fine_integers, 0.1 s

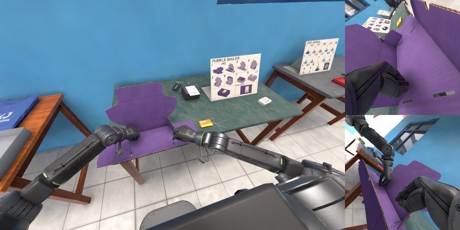R 412 -116 884, 43 42 -80, 53 59 60, 0, tips 11 39 102, 20 41 105, 2 42 106, -11 41 102, -23 44 92. L 514 89 802, 24 10 -97, -39 92 0, 0, tips 13 -34 104, 16 -45 105, 3 -43 106, -10 -44 102, -23 -42 91. Base. Camera 128 -23 1374, 65 -18 -74, -27 -96 0
41211,-11602,88355,10036,25647,8455,0,1064,3914,10157,2016,4135,10533,221,4210,10583,-1092,4132,10154,-2328,4372,9174,51428,8903,80187,-5753,28250,803,0,1311,-3393,10367,1581,-4462,10474,293,-4338,10553,-1049,-4352,10151,-2328,-4208,9116,0,0,0

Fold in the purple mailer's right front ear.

34856,-13770,87322,9989,24019,9740,28,951,3896,10088,2044,4110,10591,248,4226,10537,-1094,4144,10159,-2324,4375,9174,51507,8905,78773,-5779,28245,807,0,1464,-5244,9510,1625,-3406,10036,366,-3723,10244,-1043,-4303,10134,-2294,-4182,9134,-3,0,0
